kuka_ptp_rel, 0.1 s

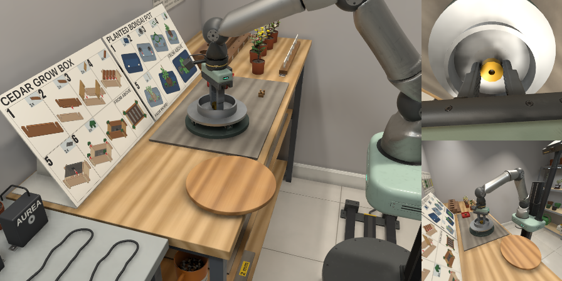R joints -19 32 -13 84 8 65 138, 605 100 75, 0 0 -100, 72 -69 0, 30. Torso joints 418. Base. Camera 257 1136 636, 28 -80 -53, -95 -33 -2

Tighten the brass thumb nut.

GRIP(45.2)
